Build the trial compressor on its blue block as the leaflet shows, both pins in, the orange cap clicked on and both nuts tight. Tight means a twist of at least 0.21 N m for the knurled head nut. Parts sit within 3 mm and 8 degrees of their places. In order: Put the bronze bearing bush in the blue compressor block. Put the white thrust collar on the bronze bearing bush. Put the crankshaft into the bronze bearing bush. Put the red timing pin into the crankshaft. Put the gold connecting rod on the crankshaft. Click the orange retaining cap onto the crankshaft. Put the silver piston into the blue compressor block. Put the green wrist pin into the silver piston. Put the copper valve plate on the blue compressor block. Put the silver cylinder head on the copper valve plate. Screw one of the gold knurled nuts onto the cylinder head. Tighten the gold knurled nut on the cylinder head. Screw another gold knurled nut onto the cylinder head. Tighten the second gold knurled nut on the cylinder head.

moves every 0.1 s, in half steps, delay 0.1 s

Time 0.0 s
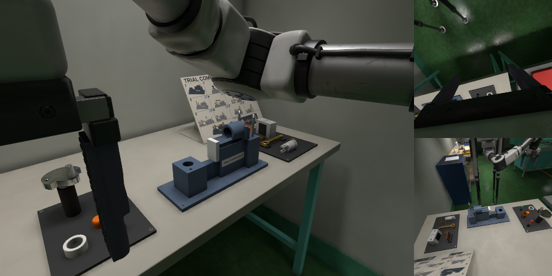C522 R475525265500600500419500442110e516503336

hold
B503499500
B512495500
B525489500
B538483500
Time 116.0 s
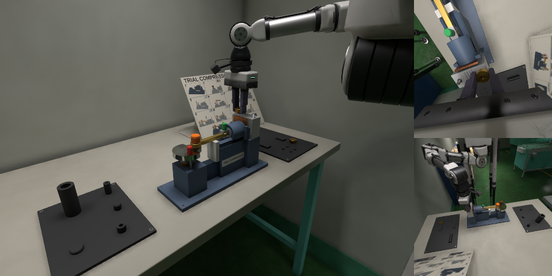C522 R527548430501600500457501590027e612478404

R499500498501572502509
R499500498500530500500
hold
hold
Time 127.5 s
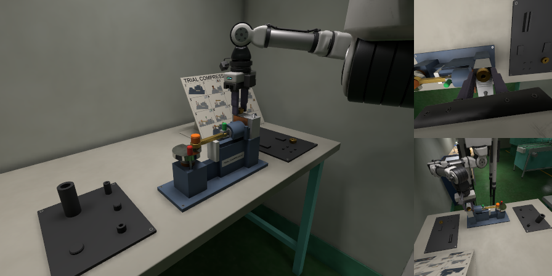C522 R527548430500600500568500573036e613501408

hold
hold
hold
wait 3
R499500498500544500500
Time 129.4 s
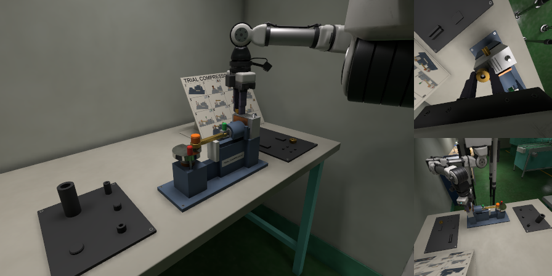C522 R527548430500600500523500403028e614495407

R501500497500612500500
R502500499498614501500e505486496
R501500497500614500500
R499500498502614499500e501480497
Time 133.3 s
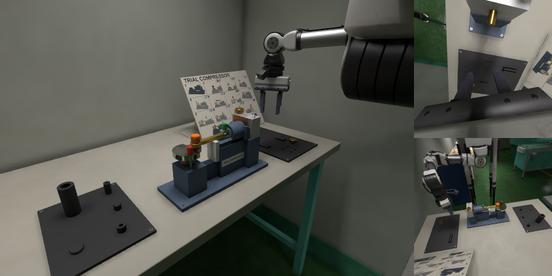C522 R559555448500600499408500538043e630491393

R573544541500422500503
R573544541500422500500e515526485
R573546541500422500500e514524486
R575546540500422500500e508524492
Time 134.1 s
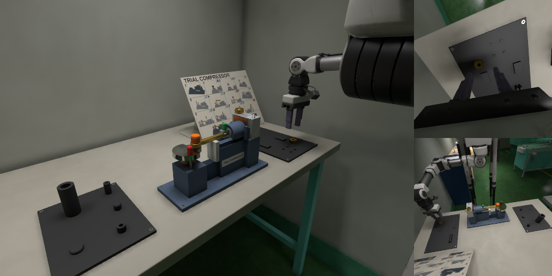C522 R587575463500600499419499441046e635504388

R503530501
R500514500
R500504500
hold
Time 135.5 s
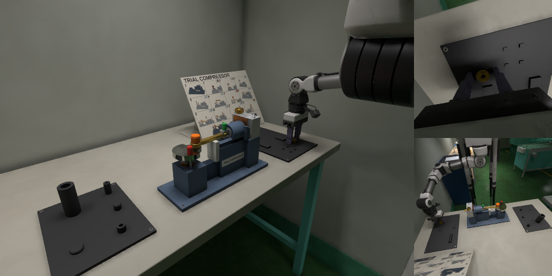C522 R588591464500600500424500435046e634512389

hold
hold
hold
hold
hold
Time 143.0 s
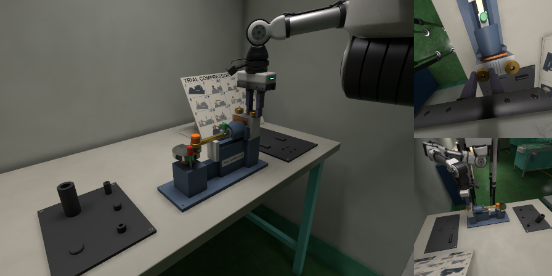C522 R537547419501600500448500585027e623476395

R498504496500568500509
R498502496500528500500
hold
hold
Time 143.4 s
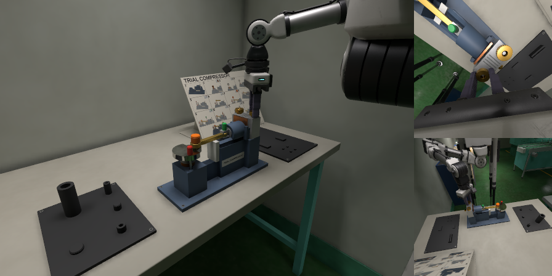C522 R537548419500600500495500600027e622472394

hold
R500500500
hold
hold
R500500500500454500500
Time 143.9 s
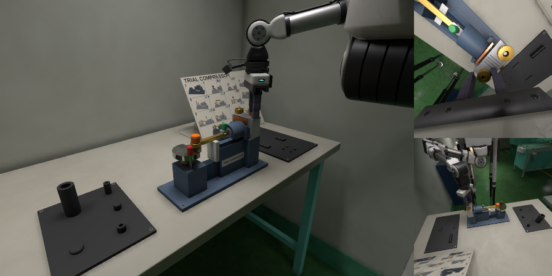C522 R537548418500600500495500600036e622472394

R500500500500408500500e508530508
R500500500500384500500
R500500500499382498500e506530508
R500500500499380498500
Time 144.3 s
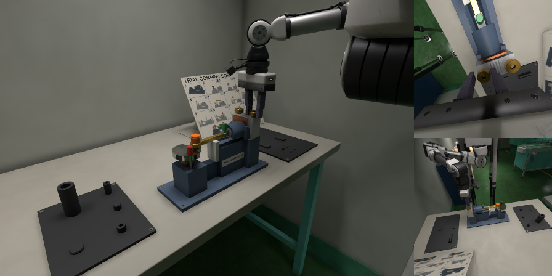C522 R537548418500600500438500579036e623477395

R501500502499380498500e503528507
R500500500498382501500
R500500500500382500500e503522503
R500500500500382500500
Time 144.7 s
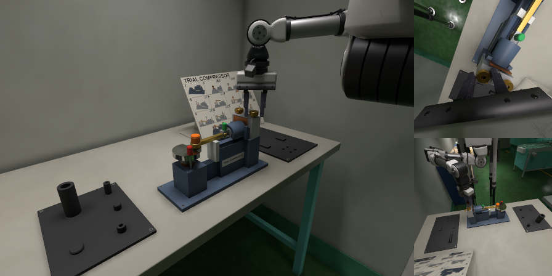C522 R537548418500600500400500507036e624483397

R500500500500382500500
R500500500499382498500e499524507
R500500500499382498500
R500500500500382500500e502522504
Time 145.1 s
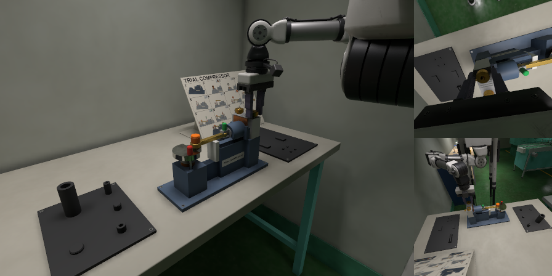C522 R537548418500600500428500430036e625489398

R500500500500382500500
R500500500500382500500e497516503
R500500500500380500500
R500500500500380500500
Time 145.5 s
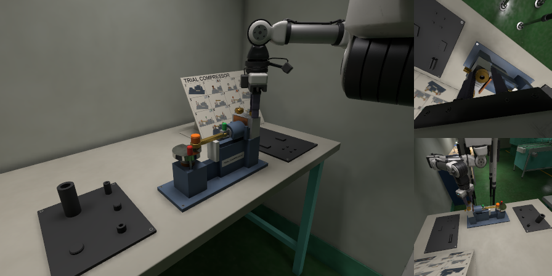C522 R537548418500600500503500400036e625493399

R500500500500382500500e497518503
R500500500500382500500
R501500502499382498500e495512504
R500500500500382500500
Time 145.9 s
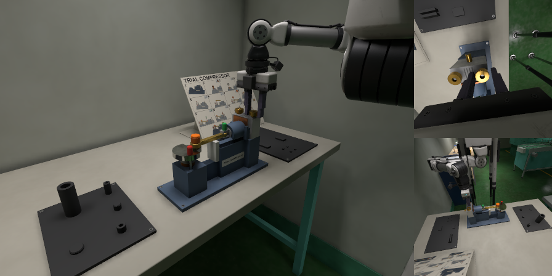C522 R537548418500600500577500436036e625498399

R500500500500382500500e501516502
R500498500500382500500
R500500500500382500500e499512503
R500502500500382500500
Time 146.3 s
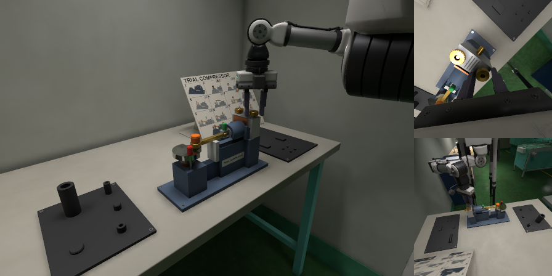C522 R537547418500600500599500514036e624501400

R501500502500382500500e501510502
R500500500500380500500
R500500500500388500500
R500498500500428500500e496504502
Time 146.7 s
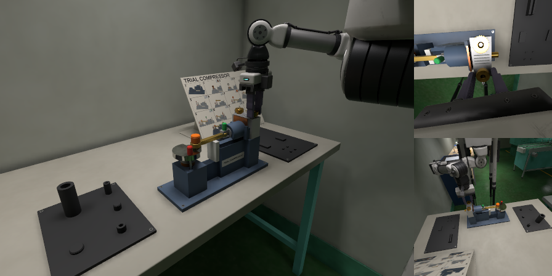C522 R537548418500600500556500583036e624504400

R500500500500472500500
hold
R500502500500500500476
R500500500
hold
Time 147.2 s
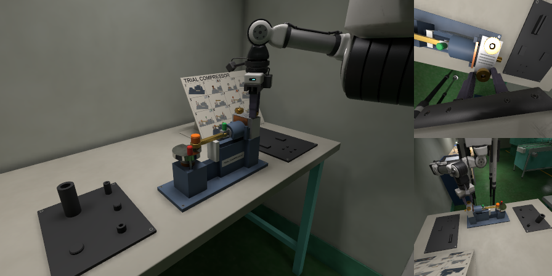C522 R537548418500600500537500593036e624505400

hold
hold
hold
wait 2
R499500498500546500500
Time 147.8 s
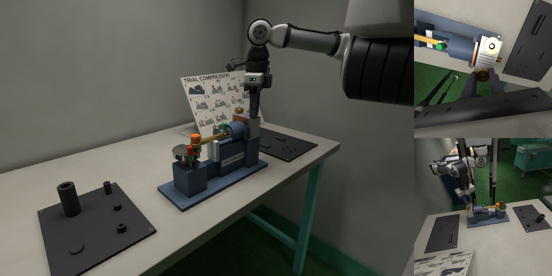C522 R537548419500600500537500593027e624505400

R499500498500592500500e500490500
R499500498500616500500
R499500498500618500500e504486498
R499500498500620500500
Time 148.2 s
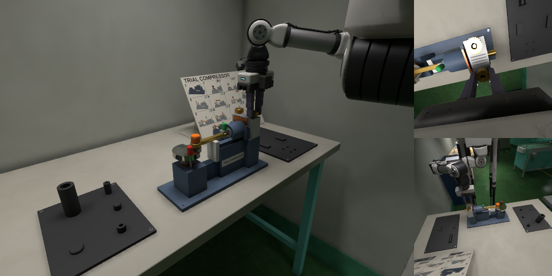C522 R537548418500600500584500554027e624503400

R500500500500620500500
R500500500500618500500e501478497
R502500499500618500500
R502500499502618499500
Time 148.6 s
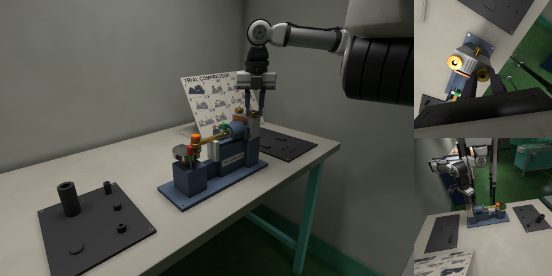C522 R537548418500600500597500474027e624501400

R502500499502618499500e501480497
R502500499500618500500
R502500499500620500500e505480496
R502500499500620500500
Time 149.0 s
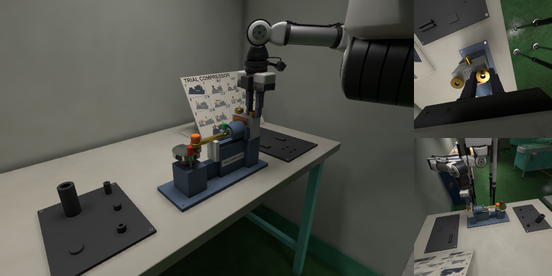C522 R536548419500600500546500411027e624497399

R501500497500618500500e500474496
R501500497500618500500
R503500497500618500500
R503500497500618500500e502478495
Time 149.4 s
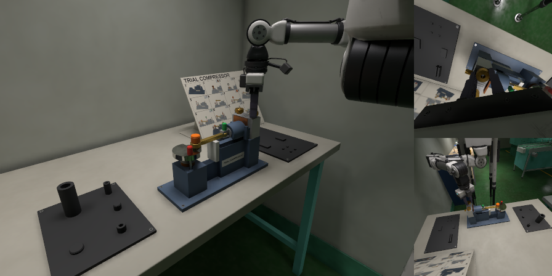C522 R536548419500600500465500406027e624492399

R503500497500618500500
R503500497500620500500e498470494
R500500496500620500500
R500500496500618500500e498472494
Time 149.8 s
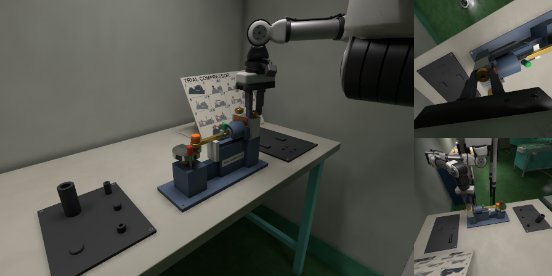C522 R537548419500600500407500464027e625488398

R500500496498618501500
R500500496498618501500e498472494
R500500496498618501500
R500500496500618500500e495466493
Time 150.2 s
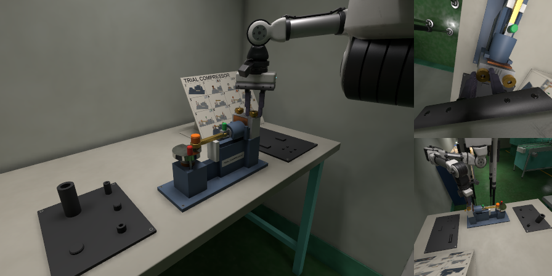C522 R537548419500600500411500545027e624482397

R500500496500618500500
R498500496500618500500e492464492
R498500496500610500510
R498500496500572500509
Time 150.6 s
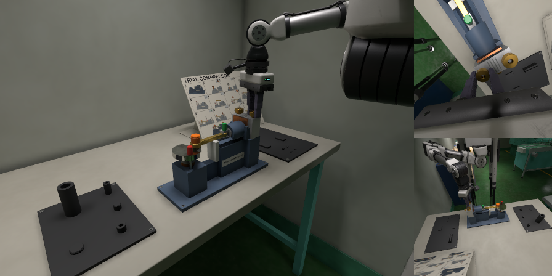C522 R537548419500600500473500596027e623476395

R498500496500530500500
hold
hold
hold
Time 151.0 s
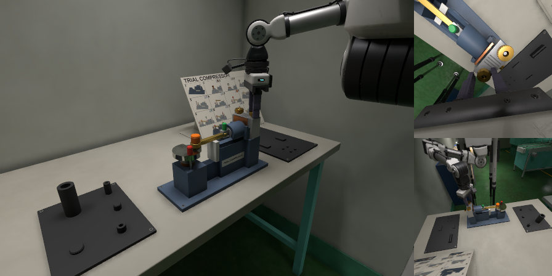C522 R537548418501600500495500600036e622473395

hold
hold
R500500500500454500500e504508500
R500500500498406501500
R500500500498382501500e509534507
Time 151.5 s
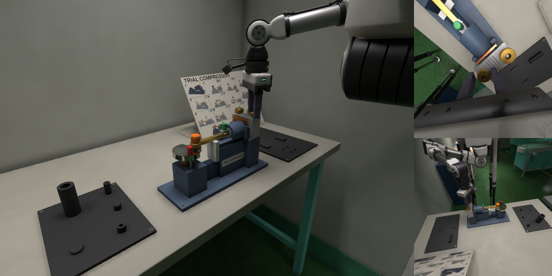C522 R537548418500600500475500597036e622474395

R501500502500382500500
R500500500500382500500e505530507
R500500500500382500500
R500500500500382500500e502528506
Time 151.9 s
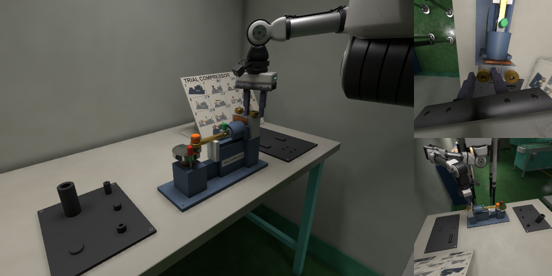C522 R537548418500600500411500546036e624481396

R500500500500382500500
R500500500499382498500e499522507
R500502500499382498500
R500502500500382500500e502522504
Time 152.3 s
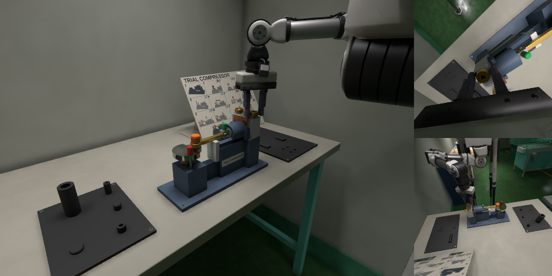C522 R537548418500600500406500465036e624487397

R500500500500380500500
R500498500500380500500
R500500500500382500500e499520503
R500502500499382498500
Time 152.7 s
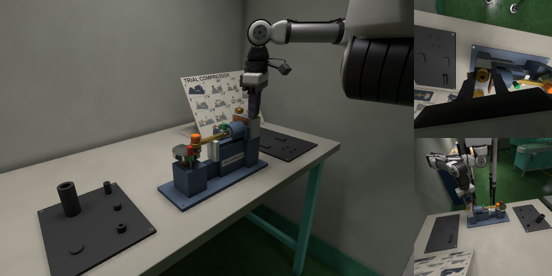C522 R537548418500600500464500407036e625492398

R500500500500382500500e497516503
R500500500500382500500
R503500501500382500500
R500500500500382500500e497520503
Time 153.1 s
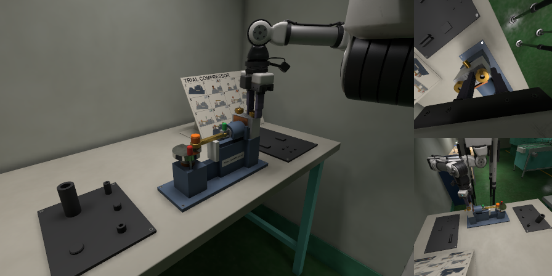C522 R537548418500600500544500410036e625496399

R500500500500382500500
R500500500500382500500e499512503
R500500500500382500500
R500500500502382499500
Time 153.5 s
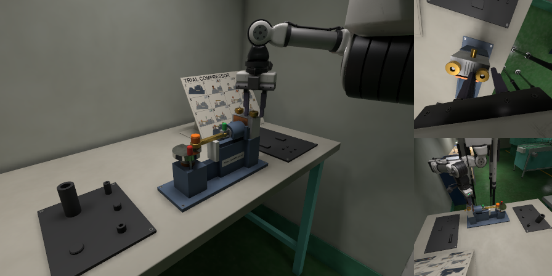C522 R537547418500600500596500472036e624500399

R499504498500380500500e499518503
R500500500500380500500
R501498502500382500500e499508503
R500498500500382500500
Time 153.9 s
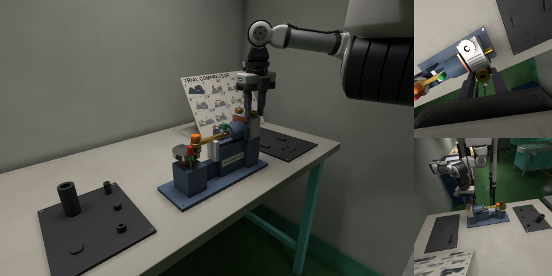C522 R537548418500600500585500553036e624503400

R500500500500390500500
R500500500500428500500e498506501
R500500500500470500500
hold
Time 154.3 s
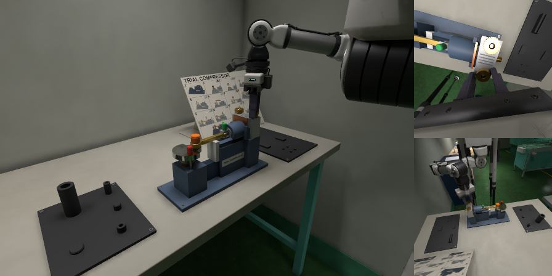C522 R537548418500600500537500593036e624506400

R500500500500500500476
hold
hold
hold
hold
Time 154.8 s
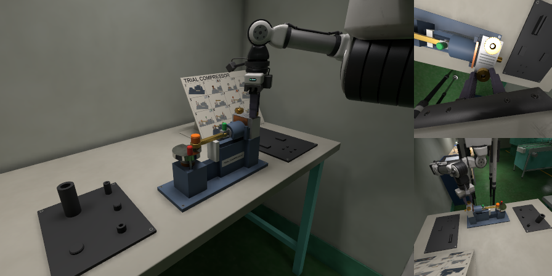C522 R537548419500600500537500593028e624505400

hold
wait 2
R499500498500546500500
R499500498500594500500e500490500
R499500498500618500500
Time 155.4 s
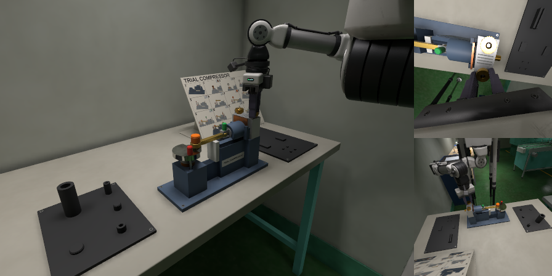C522 R537548419500600500554500584027e624505400

R499500498500618500500e502486499
R500500500500618500500
R500500500500618500500e504484498
R500500500500618500500e503480497
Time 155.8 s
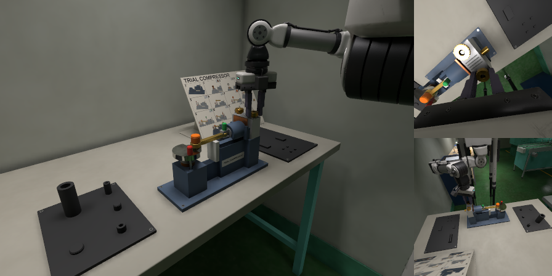C522 R537548418500600500599500516027e624502400

R500500500500618500500
R502500499500620500500
R502500499500620500500e505482496
R502500499500620500500
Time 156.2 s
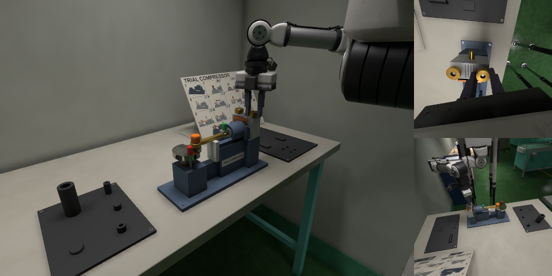C522 R536548418500600500578500437027e624499400

R502500499500618500500e505478496
R502500499500618500500
R502500499500618500500e502476495
R503500497500618500500
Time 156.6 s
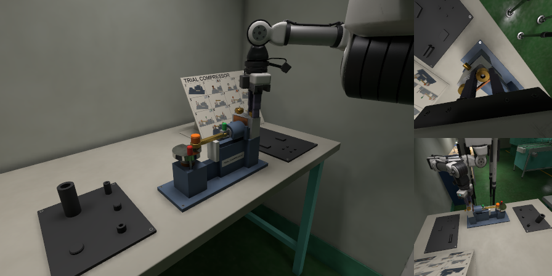C522 R536548419500600500506500400027e624495399

R503500497500620500500
R503500497499620498500e498472496
R503500497499618498500
R503500497499618498500
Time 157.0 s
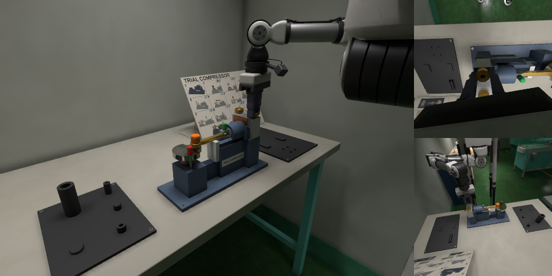C522 R536548419500600500430500429027e625491398

R502500495500618500500e498472494
R502500495500618500500
R500500496500618500500
R500500496498618501500e496472495
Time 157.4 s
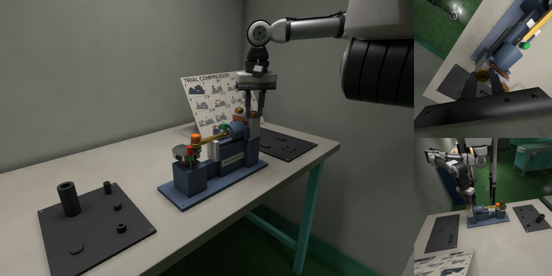C522 R537548419500600501400500504027e624486397

R500500496498618501500
R500500496498618501500
R500500496500618500500e495468493
R498500496500618500500
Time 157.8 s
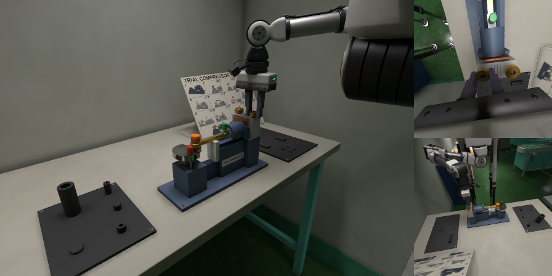C522 R537548419500600500436500577027e624480396

R498502496500612500510e492464492
R498500496501572502509
R498500496500530500500
hold
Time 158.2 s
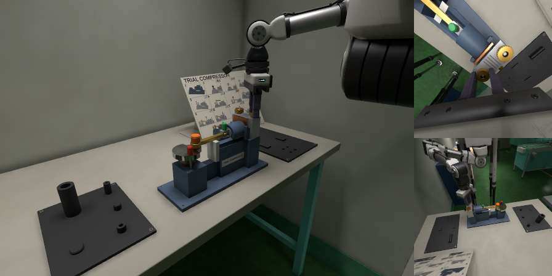C522 R537548419500600500494500600027e622474395

hold
hold
hold
hold
R500500500500454500500
